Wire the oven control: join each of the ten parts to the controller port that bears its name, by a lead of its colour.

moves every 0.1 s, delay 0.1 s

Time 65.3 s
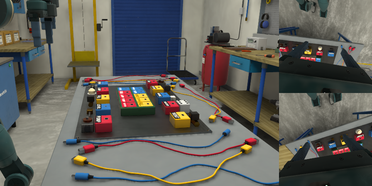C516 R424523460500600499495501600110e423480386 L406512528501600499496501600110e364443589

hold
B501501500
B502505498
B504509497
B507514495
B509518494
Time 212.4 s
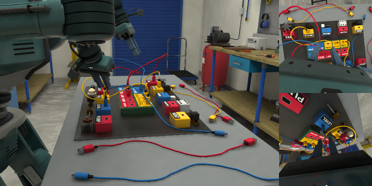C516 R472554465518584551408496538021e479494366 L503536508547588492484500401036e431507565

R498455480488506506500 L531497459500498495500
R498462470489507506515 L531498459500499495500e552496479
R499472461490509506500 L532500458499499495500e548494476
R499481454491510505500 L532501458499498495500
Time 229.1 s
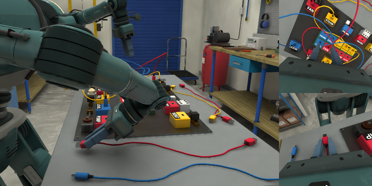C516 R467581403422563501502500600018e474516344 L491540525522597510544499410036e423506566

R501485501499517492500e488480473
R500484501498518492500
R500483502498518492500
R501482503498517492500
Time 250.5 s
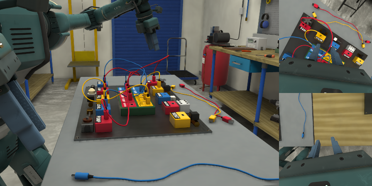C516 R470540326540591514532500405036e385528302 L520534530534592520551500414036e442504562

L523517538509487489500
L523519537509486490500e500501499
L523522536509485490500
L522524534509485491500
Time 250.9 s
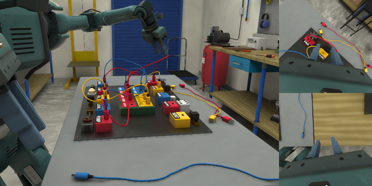C516 R470540326540591514532500405036e385528302 L530542547542582539568500427036e442505562

L521528532509485492500
L520531531509485492500
L517535527509484493500
L514537523509484494500
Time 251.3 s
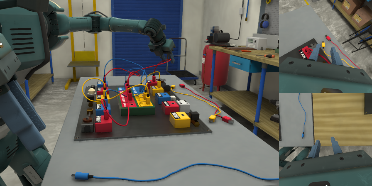C516 R470540326540591514532500405036e385528302 L539554562539570559583500445036e450509559

L511538517509484495500
L508537512509484496500
L504533506509483497500e532514476
L502525502509484497500
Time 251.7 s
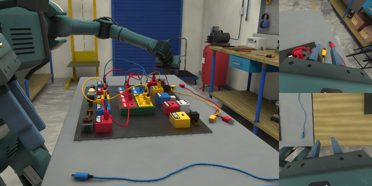C516 R470540326540591514532500405036e385528302 L543570569527559577594500467036e464515550

L501513499506490498500
L499505499
hold
hold
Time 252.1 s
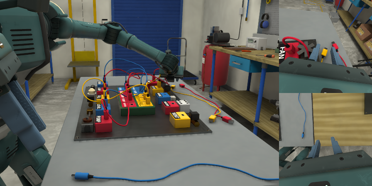C516 R470540326540591514532500405036e385528302 L543575569518553583598500479036e468517546

hold
hold
hold
L502511501500500500494
L504521502
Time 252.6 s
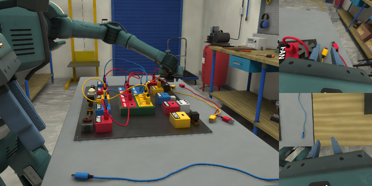C516 R470540326540591514532500405036e385528302 L544576569518553583598500479036e468518545

L504522501
L502518500
L501519500
L501518501503500500470
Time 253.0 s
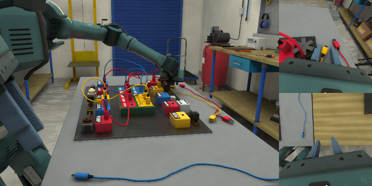C516 R469540325540590514532500405036e385528302 L544581570518556581598500479030e469520544

L501515500
hold
hold
hold
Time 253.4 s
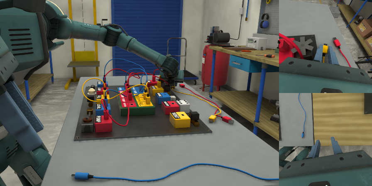C516 R469540325540591514532500405036e385528302 L545582570519558579597499478018e469520544

hold
L500502500501503501500
L500490499494508502500
L498475496489511503500
L496463493486511505500
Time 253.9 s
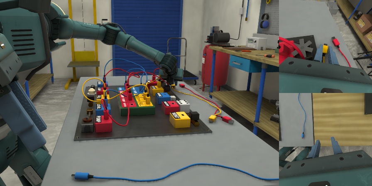C516 R470540326540591514532500405036e385528302 L545577569524565572595500468018e463516550

L494461489486511506500
L493463485486511506500
L490464482486511507500
L488466478487511508500
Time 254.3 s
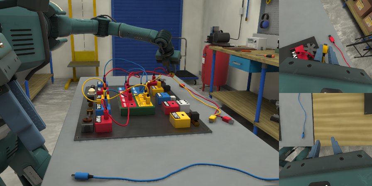C516 R470540326540591514532500405036e385528302 L541560563528581551588500452018e454509557

L486470474487511508500e489486505
L484473472487511509500e492489504
L483476470488511509500e495492502
L482480467488511510500e497495501
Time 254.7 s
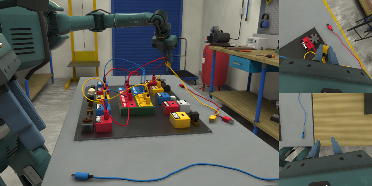C516 R470540326540591514532500405036e385528302 L534548550524592530578500437018e450505559

L481483466488511511500
L481486465489511511500
L480490464490510511500
L479493463490510512500
